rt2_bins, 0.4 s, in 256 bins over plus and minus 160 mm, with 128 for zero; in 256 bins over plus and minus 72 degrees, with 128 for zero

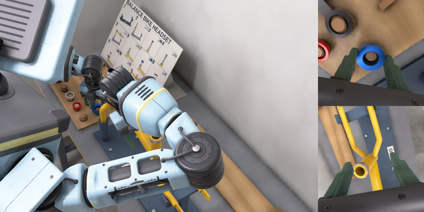R 382 -219 335, 18 -27 -95, -92 31 -26, 65. L 532 190 44, 1 0 -100, 39 -92 1, 46. Base. Camera -160 -758 1276, 51 46 -73, 68 -73 2

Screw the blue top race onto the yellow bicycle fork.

0 128 128 128 128 128 128 105 127 122 189 127 128 142 172 128 128 128
